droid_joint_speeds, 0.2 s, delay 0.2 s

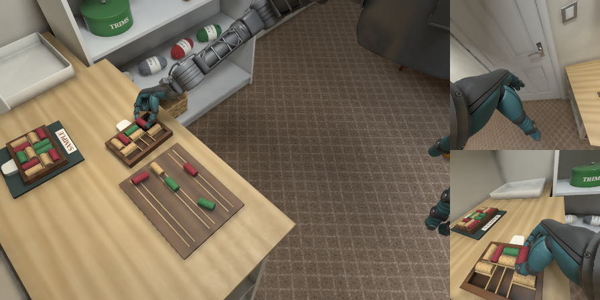R joints -35 37 27 106 3 -54 123, 378 -653 44, 67 -5 -74, -19 -97 -11, 27, tips 15 16 124, 15 73 126, 6 45 63, -10 42 56. L joints 99 33 -71 114 67 -103 88, 493 54 454, 5 -11 -99, -98 -19 -3, 96, tips 15 12 123, 21 -106 124, 4 -106 125, -13 -107 122. Torso joints 506. Base. Camera 808 -76 817, -49 -30 -82, -52 85 -1

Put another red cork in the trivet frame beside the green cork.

[0.01, 0.00, -0.01, -0.01, -0.01, 0.00, 0.00, 0.88, 0.000, -0.014, -0.003, -0.003, 0.012, 0.002, 0.000, 0.000, 0.000, 0.000, 0.000, 0.000, 0.00, 0.00, 0.00, 0.00, 0.00, 0.00, 0.00, 0.00, 0.000, 0.000, 0.000, 0.000, 0.000, 0.000, 0.000, 0.000, 0.000, 0.000, 0.000, 0.000, 0.000, 0.000, 0.000, 0.00]
